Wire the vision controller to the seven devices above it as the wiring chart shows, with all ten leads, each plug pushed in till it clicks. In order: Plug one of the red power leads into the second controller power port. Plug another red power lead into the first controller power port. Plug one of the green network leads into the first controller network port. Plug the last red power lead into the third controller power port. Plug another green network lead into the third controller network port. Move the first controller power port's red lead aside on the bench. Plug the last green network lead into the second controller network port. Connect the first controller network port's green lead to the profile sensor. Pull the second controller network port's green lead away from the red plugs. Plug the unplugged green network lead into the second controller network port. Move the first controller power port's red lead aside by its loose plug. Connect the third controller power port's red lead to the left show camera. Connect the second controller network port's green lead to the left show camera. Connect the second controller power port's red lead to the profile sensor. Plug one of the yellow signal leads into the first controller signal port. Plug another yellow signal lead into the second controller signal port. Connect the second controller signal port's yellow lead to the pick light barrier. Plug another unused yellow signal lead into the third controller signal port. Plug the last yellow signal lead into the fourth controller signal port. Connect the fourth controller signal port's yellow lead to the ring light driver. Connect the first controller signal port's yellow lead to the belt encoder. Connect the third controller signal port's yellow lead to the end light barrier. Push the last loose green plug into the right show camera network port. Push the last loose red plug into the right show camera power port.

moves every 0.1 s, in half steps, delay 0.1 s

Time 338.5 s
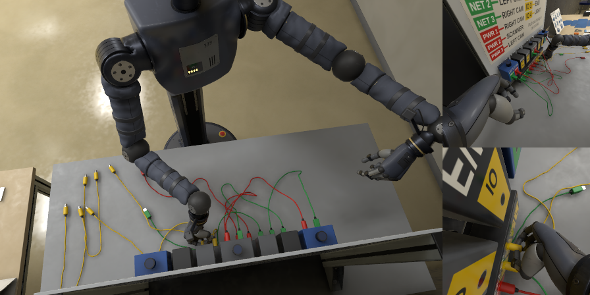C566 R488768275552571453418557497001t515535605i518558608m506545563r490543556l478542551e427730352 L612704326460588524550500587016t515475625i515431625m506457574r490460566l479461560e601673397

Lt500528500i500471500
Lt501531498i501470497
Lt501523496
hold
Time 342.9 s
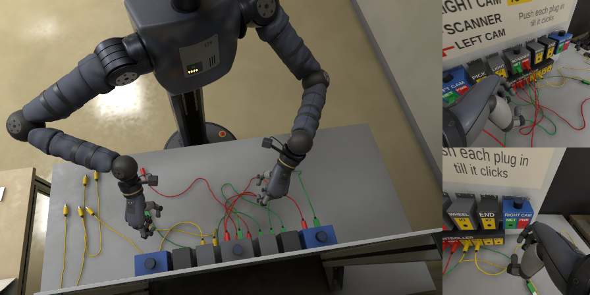C566 R451733289546588487472500404016t517525606i517569608m506544574r490540566l479539560e362681350 L532728314452588502505501600015t517474607i517432607m506457575r490460566l479461560e588707408

B500500495
B500500488
B500500478
B500500470
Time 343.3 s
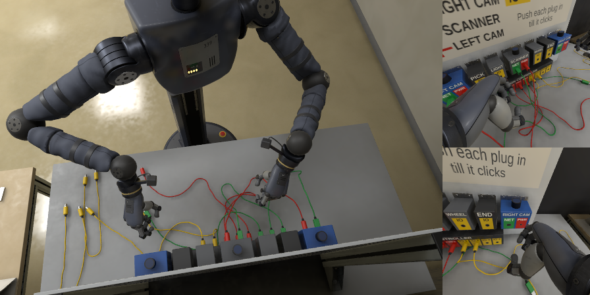C566 R449733289545588486470500405016t517525606i517569608m506544574r490540566l479539560e360681352 L530728313452588503507501600015t517474607i517432607m506457575r490460566l479461560e588707407

L497500500 B500500462
R498500501 B500500454
R498500501 L497500500 B500500447
R498498501500502500500 B500500441
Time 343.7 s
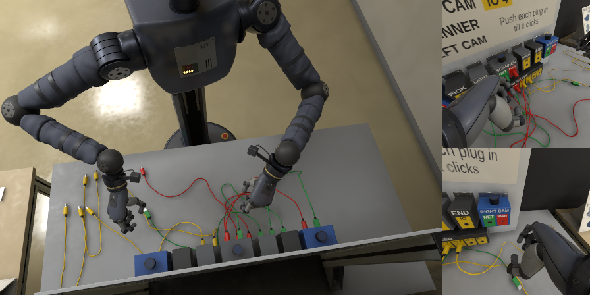C566 R433733293543588481460500409016t517525606i517569608m506544574r490540566l479539560e353681365 L517728307453588508518501598015t517474607i517432607m506457575r490460566l479461560e585707394

B500500435
R498500501 B500500430
B500500426
L498498501 B500500423
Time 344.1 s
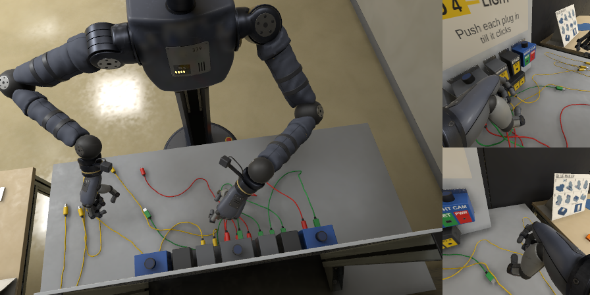C566 R404733305538588471439500420016t517525606i517569608m506544574r490540566l479539560e341681398 L489728301456588519540501592015t517474607i517432607m506457575r490460566l479461560e572707367

B500500421
B500500420
L500500500 B500500419
B500500419
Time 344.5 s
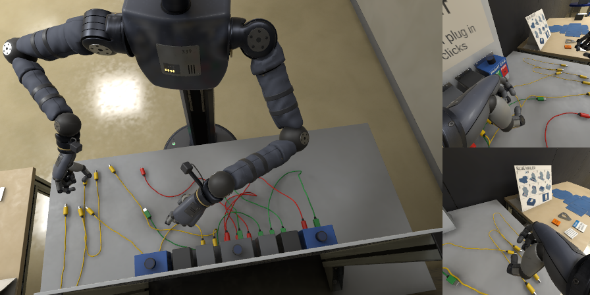C566 R377733326530588463422500437016t517525606i517569608m506544574r490540566l479539560e338681431 L457728301462588529561500579015t517474607i517432607m506457575r490460566l479461560e555707344

B500500421
B500500424
B500500428
B500500432
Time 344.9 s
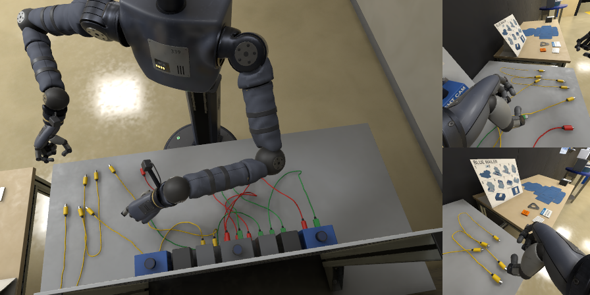C566 R355733352520588457409500458016t517525606i517569608m506544574r490540566l479539560e343681462 L428728308470588537578500563015t517474607i517432607m506457575r490460566l479461560e533707327

B500500437
B500500443
L502500499 B500500450
B500500457
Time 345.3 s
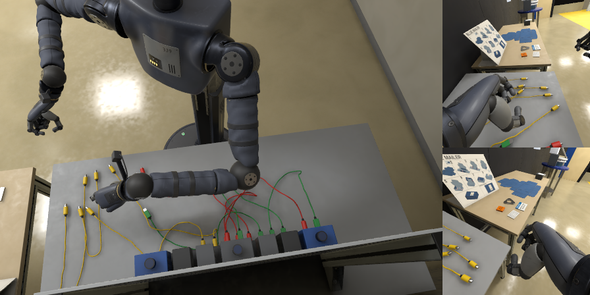C566 R343733375512588454403500476016t517525606i517569608m506544574r490540566l479539560e351681485 L406728319477588542588500547015t517474607i517432607m506457575r490460566l479461560e514707318

B500500465
B500500473
R500500497 L503500498 B500500482
B500500491
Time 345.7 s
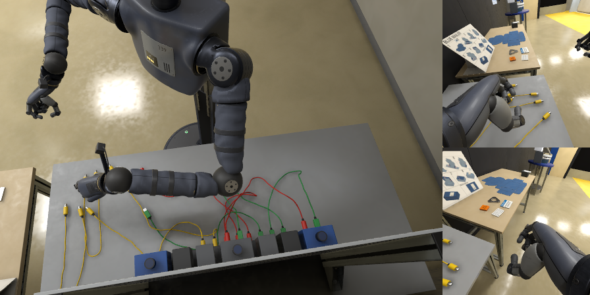C566 R339733388507588453401500485016t517525606i517569608m506544574r490540566l479539560e357682495 L396728326482588544593501538015t517474607i517432607m506457575r490460566l479461560e505707315

R502498496
hold
hold
hold
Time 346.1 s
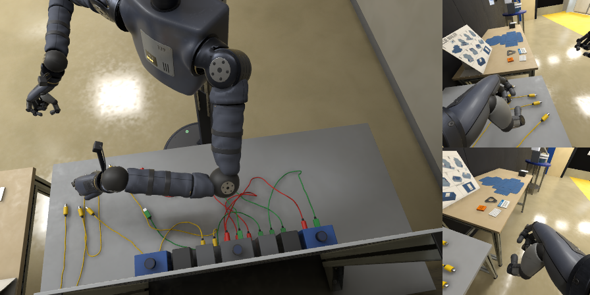C566 R339733389507588453401500486016t517525606i517569608m506544574r490540566l479539560e357682496 L395728326482588544593501537015t517474607i517432607m506457575r490460566l479461560e505707315

R500502503500498500500
hold
R500500500
hold
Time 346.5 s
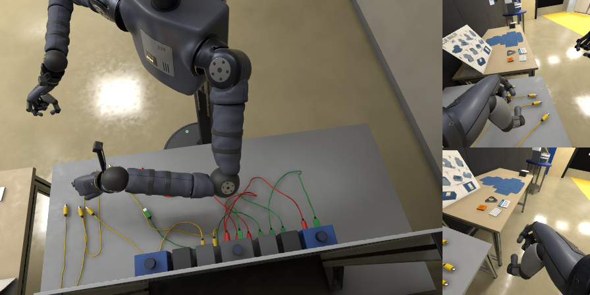C566 R339733389507588453401500485016t517525606i517569608m506544574r490540566l479539560e357681496 L395728326482588544593501537015t517474607i517432607m506457575r490460566l479461560e505707315

hold
hold
L497512492500498500500t500498499i500501500m500500499r500500499l500500499
L493526483500494500500t501495498i501504499m500500498r500500498l500500498
L486540471499486498500t500498499i500502500m500500499r500500499l500500499
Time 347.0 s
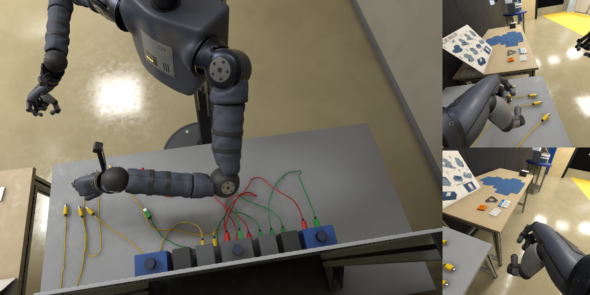C566 R339733389507588453401500485016t517525606i517569608m506544574r490540566l479539560e357682496 L395729325481588544592501538013t517473606i517433607m506457574r490460566l478461559e504708316

L479548458497480500500t501495499i501504499m500500498r500500498l501500499
L473552446496474498500t500502501i500499501m500500501r500500501l501500501
L467554438496470498500
L473566446496468498500l500500501
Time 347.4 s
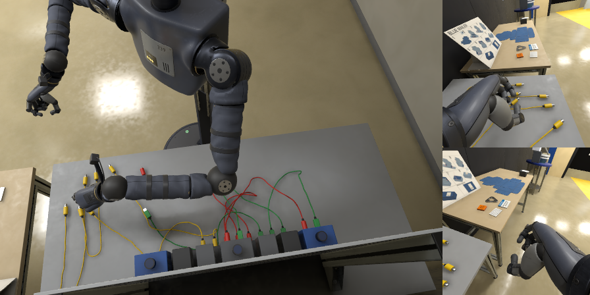C566 R339733389507588453401500485016t517525606i517569608m506544574r490540566l479539560e357682496 L389740315476589539585500553010t517470606i518435607m506457573r490460565l479461559e500711319

L479578458496468498500
L484584472496470498500
L486584481496472498500
L486572491496480498500
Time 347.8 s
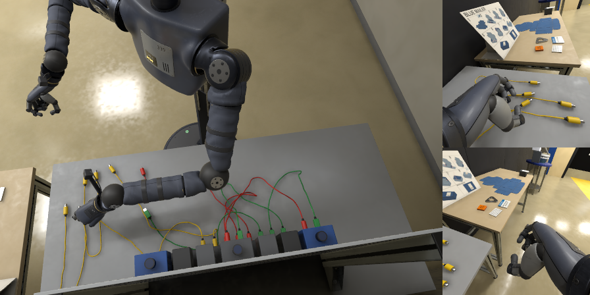C566 R339733389507588453401500485016t517525606i517569608m506544574r490540566l479539560e357682496 L385757306470590531571500570012t517472606i518434608m506457574r490460566l479461560e495717326

L483556497497488500500
L486540501
L490526503
L494512502
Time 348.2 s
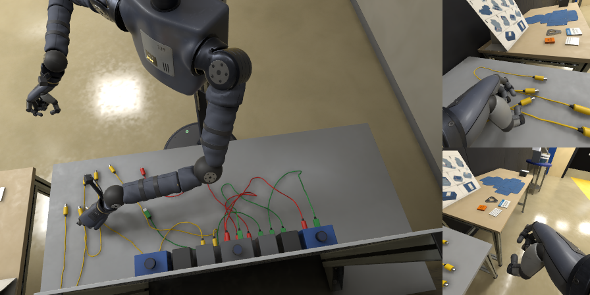C566 R339733389507588453401500485016t517525606i517569608m506544574r490540566l479539560e357682496 L381769305468591528565500576012t517472606i518434608m506457574r490460566l479461560e491719330

L498504501
hold
hold
L487510502502500499500
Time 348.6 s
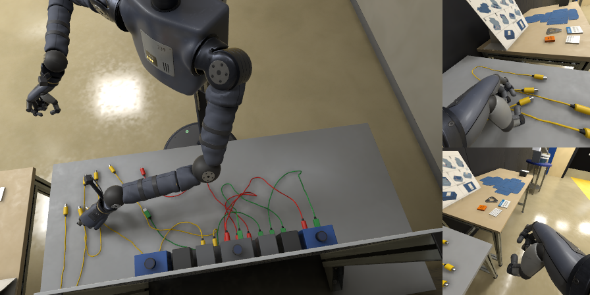C566 R339733389507588453401500485016t517525606i517569608m506544574r490540566l479539560e357682496 L381770305468591527565501576012t517472606i518434608m506457574r490460566l479461560e490719330

L475524506
L478530507
L490532503
L496526501
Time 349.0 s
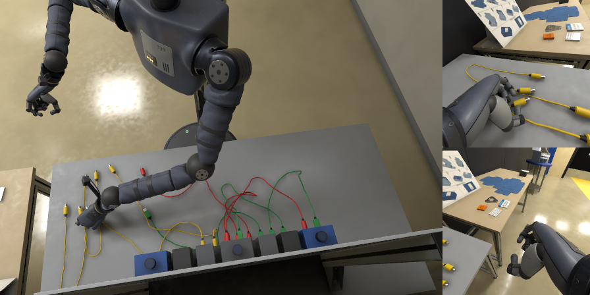C566 R338733389507588453401500485016t517525606i517569608m506544574r490540566l479539560e357682496 L376776306468591528565499576012t517472606i518434608m506457574r490460566l479461560e485719333

L500520500
hold
hold
Li499500500
